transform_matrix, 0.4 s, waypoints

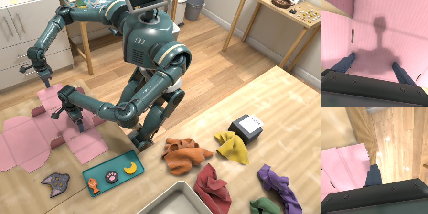R 488 -288 19, 1 4 -100, 0 -100 -4, 0. L 473 27 15, 0 0 -100, 2 -100 0, 107. Base. Camera 639 760 985, -46 -45 -76, -78 62 10
right matrix: 1.000 0.004 0.005 0.488 0.004 -0.999 0.036 -0.288 0.006 -0.036 -0.999 0.019; gripper: 0.000
left matrix: 1.000 0.019 0.000 0.473 0.019 -1.000 0.003 0.027 0.000 -0.003 -1.000 0.015; gripper: 0.107
base: 0.000 0.000 0.000

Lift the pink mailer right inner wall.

right matrix: 1.000 0.009 -0.009 0.488 0.012 -0.949 0.314 -0.274 -0.006 -0.314 -0.949 0.046
left matrix: 1.000 0.021 -0.003 0.473 0.021 -0.999 0.028 0.026 -0.003 -0.028 -1.000 0.004; gripper: 0.108
